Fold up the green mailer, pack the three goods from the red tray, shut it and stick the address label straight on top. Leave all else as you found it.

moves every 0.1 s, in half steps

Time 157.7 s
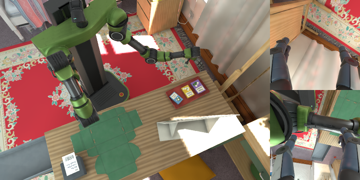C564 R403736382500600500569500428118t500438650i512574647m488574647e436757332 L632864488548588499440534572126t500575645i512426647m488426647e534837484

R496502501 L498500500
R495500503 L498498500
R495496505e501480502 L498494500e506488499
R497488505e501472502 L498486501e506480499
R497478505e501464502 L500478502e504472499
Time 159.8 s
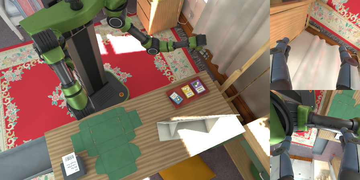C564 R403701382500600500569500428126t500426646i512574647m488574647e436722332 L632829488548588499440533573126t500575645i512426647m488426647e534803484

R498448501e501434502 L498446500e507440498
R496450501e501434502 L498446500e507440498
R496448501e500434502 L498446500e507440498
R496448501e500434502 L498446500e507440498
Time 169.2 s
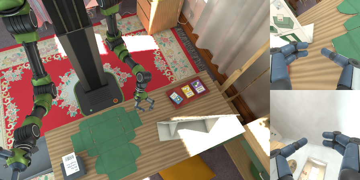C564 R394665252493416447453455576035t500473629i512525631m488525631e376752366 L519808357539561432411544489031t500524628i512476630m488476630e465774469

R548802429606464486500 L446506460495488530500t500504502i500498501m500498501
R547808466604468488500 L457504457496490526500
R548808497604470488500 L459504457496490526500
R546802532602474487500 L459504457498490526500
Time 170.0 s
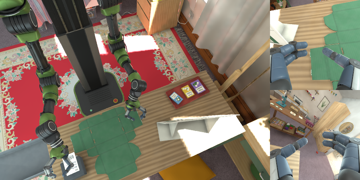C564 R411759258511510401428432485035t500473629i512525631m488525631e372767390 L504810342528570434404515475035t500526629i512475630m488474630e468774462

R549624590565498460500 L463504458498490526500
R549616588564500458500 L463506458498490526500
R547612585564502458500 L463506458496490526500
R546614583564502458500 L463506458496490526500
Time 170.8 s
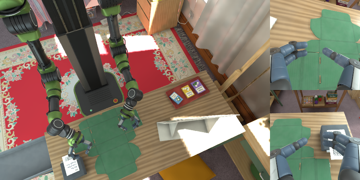C564 R427800287530566431409498458035t500473629i512525631m488525631e371770401 L492811327515574435408487464035t500526629i512475630m488474630e471772452

R538614573559502459500 L466508463496490524500
R527582552542502471500 L477506474498494518500
R514544528522500485500 L487504487
hold
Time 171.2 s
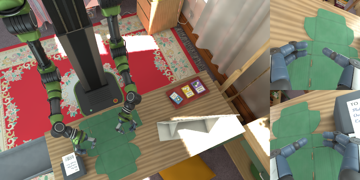C564 R431813295541575447411522461035t500473629i512525631m488525631e370771401 L488812322510575435411477461035t500526629i512475630m488474630e472771448

hold
hold
R500500502500500500500
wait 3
L501502502
hold
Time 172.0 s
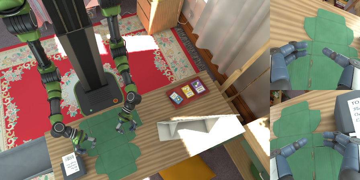C564 R431813295541575448411522461035t500473629i512525631m488525631e370770401 L488812322510575435411477461035t500526629i512475630m488474630e472771448

hold
R500502500
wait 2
R496526499496500499500 L511522505498500500500
R492550498494502499500 L525542506496498499500
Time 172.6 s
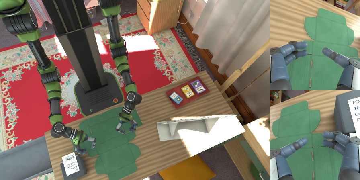C564 R431815295542574447411522461035t500473629i512525631m488525631e370770401 L489814323510575434411477461035t500526629i512475630m488474630e472771448

R490566498495502497500 L535558508
R488564497 L539560509497498497500
R487556495 L541560510497500497500
R485548494498500500500 L537558509497500497500
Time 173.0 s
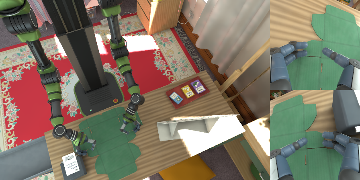C564 R429825294542573446411523461035t500473629i512525631m488525631e370770400 L496824324511573433411478461035t500526629i512475630m488474630e473771447

R488532497 L527542506
R494518501
Ri500502500
hold
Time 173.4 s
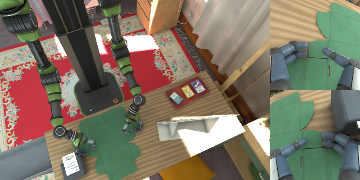C564 R428828294542572445411522461034t500473629i512524630m488525631e370770399 L498827325512573432411478461035t500526629i512475630m488474630e475770446

Ri500503501
Ri500503501
hold
Ri500504501 L500504502
R498506500 L500506500
R498510500 L498510500
R498514500 L498512500
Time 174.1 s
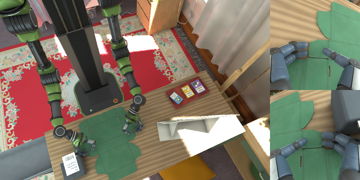C564 R428828294542572445411522461034t500473629i512525630m488525631e370770399 L498828325512573432411478461035t500526629i512475630m488474630e475770446

R499514498i500504501 L498514500
R499514498 L500514500
R500502500 L500500500
hold
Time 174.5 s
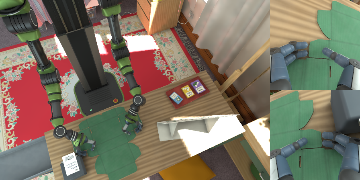C564 R428829294541572445410522461034t500473629i512525630m488525630e370770398 L498829325512573432411478461035t500526629i512475630m488475630e475770445

hold
Ri500504501
Rm500501500
hold
R500502498 L496502499
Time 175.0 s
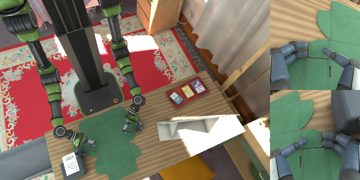C564 R428829294542572445411522461035t500473629i512525631m488525630e370770398 L498829325512573432411478461035t500526629i512475630m488475630e475770446

R508502500 L489502495498500501500
R512500501502498499500m500501501 L485500492
R514496503i500503501 L485496492
R512490503i500501501 L489490495
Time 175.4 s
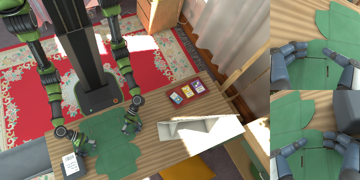C564 R429828294542573446411523461038t500473629i512528631m488528631e370770398 L497828324511572432411477461036t500526629i512475630m488472631e475770446

R509484504i500499500m500498500 L490484498
R509476506i500497499 L490476498m500504499
R512468509m500494498 L488470497m500506499
R516466510m500493498 L482466496m500507498
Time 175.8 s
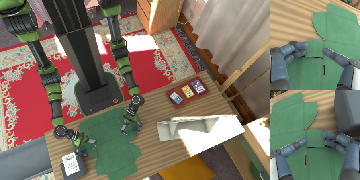C564 R431825294542573446411523461039t500473629i512527631m488531633e370770399 L495825323511572432411477461038t500526629i512475630m488469632e474771446

R524464512m500491497 L477466492m500509498
R529468515i500499500m500489497 L471466491m500510497
R535472517m500488496 L466472488m500512497
R539478519500500498500m500486496 L462478487
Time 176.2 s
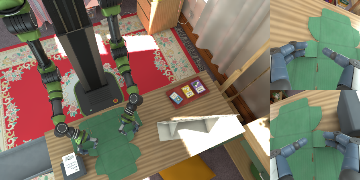C564 R434818296542573446411522461038t500473629i512526631m488532632e371770401 L492818321512572432411478461038t500526629i512475630m488469631e473771447

R544486523m500486496 L458486486m500513497
R545496525m500487497 L454496485m500512497
R545506525m500490499 L452506485
R541514524m500496502 L454514485m500503501
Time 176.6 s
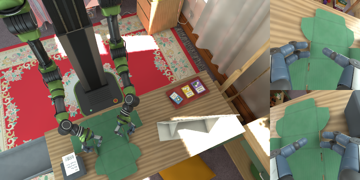C564 R441815298542573446411522460031t500473629i512525631m488516626e372771402 L485814318512572432411477461031t500526629i512475630m488483626e472771446

R540522522m500502504 L458522486m500498503
R537524519505500489500t500505500i500495500m500500505 L460526486495500511500t500495500i500505500m500500504
R536520511512500468500m500503503 L467518482486500532500m500497503
R532518505519500455500t500505500i500495500 L472518481481500545500t500495500i500505500
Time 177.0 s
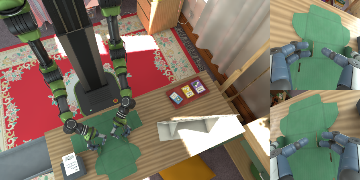C564 R448818301547572448412529461026t500477629i512522631m488517630e373771403 L479818315507571430412471462026t500523629i512478630m488482630e471770444

R529526507519500455500t500505500i500495500 L475524484480500542500t500495500i500505500
R527532508514500468500t500501500i500499500m500498500 L477534486484500531500t500499500i500501500m500501500
R522542509506500483500t500504498i500497499m500495499 L480542491t500496498i500502499m500505499
R517538508t500504498i500497499 L485538494t500496498i500503499m500506499
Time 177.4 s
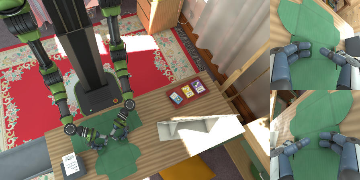C564 R452822303561565454420549465020t500480629i512519630m488517630e374769398 L474822312493565424420450465021t500519629i512481630m488482630e472769441

R509526506t500504498i500496499m500496499 L490526498t500496498i500503499m500505499
Rt500504499i500496499m500497499 Lt500496498i500504499m500503499
R503506503t500498502i500500501m500503501 Lt500502502i500500501m500497501
Rt500496503m500505502 Lt500504503m500496502
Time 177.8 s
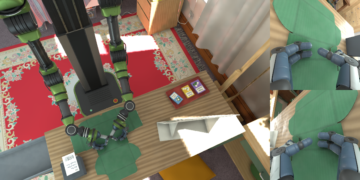C564 R453825303561564454421550465012t500485627i512515630m488513629e375769397 L473825312493564423421449465013t500515627i512484629m488486629e472769439

Rt500495503i500502501m500506502 Lt500505503m500495502
R496498499496500507500t500496502m500506502 L503498503504500493500t500504502m500496502
R483482494491500520500m500506502 L515480508509500480500t500503502m500496502
R470468489485502536500m500505502 L530468513515500462500
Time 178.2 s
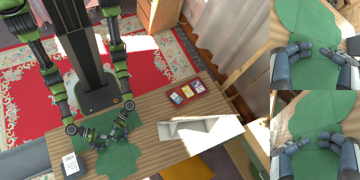C564 R453824303559566454420547464020t500481630i512517631m488518631e375769398 L474824312494565425419452465020t500519630i512483630m488482631e472769440

R457464483478502548500 L542464520520498449500
R451474482477502552500t500501499m500501500 L550476524523498446500t500499499m500500499
R451494480478502548500t500502499m500498499 L548492522520498451500t500498498m500502499
R457510482482500541500m500497499 L543512518518498461500
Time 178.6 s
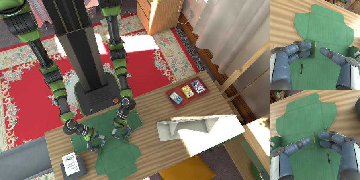C564 R445820300540573444410519460020t500481630i512517631m488520631e373771402 L482819316514573433410482461020t500519630i512483631m488481631e471770444

R464524485486500534500 L538524515514500468500
R474524490490500524500t500505500i500495500m500495500 L528526513510500476500t500495500i500505500m500506500
R482518496t500505500m500495500 L517518508506500485500
Rt500505500i500495500m500495500 Lt500495500i500505500m500505500
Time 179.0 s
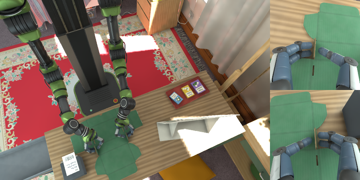C564 R440823297528574439409501459012t500485630i512514631m488515631e374771402 L487823318526574438408498460012t500515630i512486631m488486631e471770444

R498504501500500502500t500505500i500495500m500495500 Lt500495500i500505500m500506500
Rt500505500i500495500m500495500 Lt500495500i500505500m500506500
Rt500505500i500495500m500495500 Lt500495500i500505500m500506500
Rt500505500i500495500m500495500 Lt500495500i500505500m500506499
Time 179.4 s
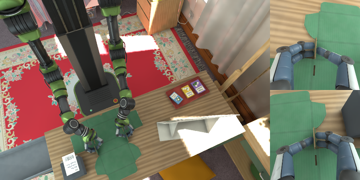C564 R439824297527575439409501459001t500491630i512509631m488509631e374771402 L488823318527574438408499460001t500510630i512491631m488492631e471770444

Rt500501500i500499500m500497500 L500502502t500499499i500501499m500502499
Rt500504497i500497498m500498498 Lt500495496i500503497m500504497
Rt500508494i500494496m500495496 Lt500491493i500506495m500507495
Rt500511491i500492494m500493494 Lt500490493i500507496m500508495
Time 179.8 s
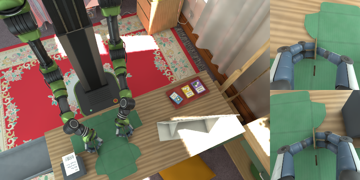C564 R439824297527575439409501459000t500492629i512508631m488508630e374771402 L488823319527574438408499460000t500508629i512493630m488493631e470770444

Rt500510493i500492495m500493496 Li500507496
R500492502m500492496 L500492502
R500474502 L500474502
R500456502 L500456500
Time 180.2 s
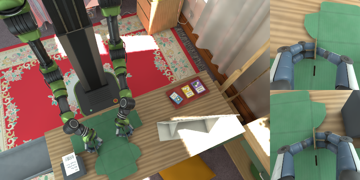C564 R439822297527575439409501460000t500493628i512507630m488508630e374771403 L487822319527574438408499460000t500508628i512493630m488493630e470770444

R500446502 L500446500
R500452502 L500452502
R500470502 L500470502
hold
